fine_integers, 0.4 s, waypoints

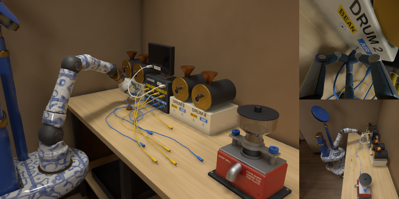R 653 230 45, 64 0 -77, 30 -92 25, 1, tips 0 -10 133, 4 3 130, -9 6 134. Base. Camera -171 -1165 599, 52 78 -34, 83 -56 -1
65336,23001,4475,27743,5625,9988,96,0,-981,13314,385,264,13047,-912,608,13414,0,0,0

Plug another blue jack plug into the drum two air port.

65173,22617,4220,27733,5603,10004,0,0,-66,12718,-329,-126,12554,264,-188,12473,9,-2,-2
